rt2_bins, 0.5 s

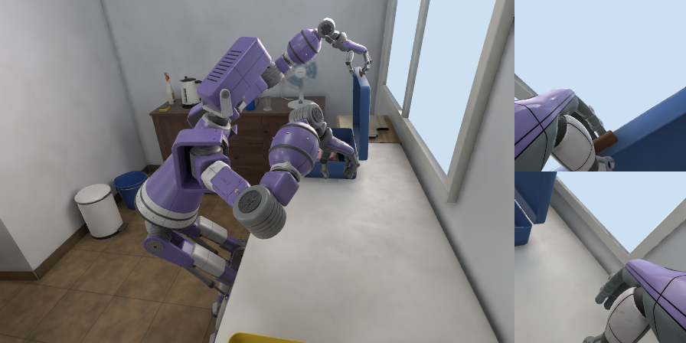R 471 -221 222, 0 0 -100, 99 17 0, 47, tips 15 16 124, 21 78 125, 4 78 125, -12 77 122. L 687 254 413, 18 -4 -98, -96 20 -18, 25, tips 15 -26 124, 21 -66 125, 4 -66 126, -13 -67 122. Base. Camera 228 -999 690, 0 87 -49, 100 -4 -7

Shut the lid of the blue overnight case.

0 128 128 128 128 128 128 130 128 128 128 128 128 128 128 128 128 128 128 128 107 134 126 127 119 127 255 129 113 124 128 138 125 128 134 126 128 129 128 128 128 128
